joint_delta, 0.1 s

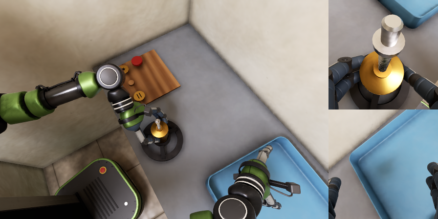R joints 24 8 90 44 -48 84, 655 -432 973, 57 -36 -74, -69 -69 -21, 126, tips 0 -75 146, 12 74 147, -12 74 147. L joints -22 10 84 55 -89 40, 517 -111 934, 37 -57 -74, -84 -54 0, 48, tips 0 32 144, 12 -34 146, -12 -32 146. Torso joints 734. Base. Camera 428 -285 1522, 24 34 -91, 75 -66 -5

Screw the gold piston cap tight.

R500500502499499501500 L514537447501426434485t500459481i500536488m500533489 B500500500
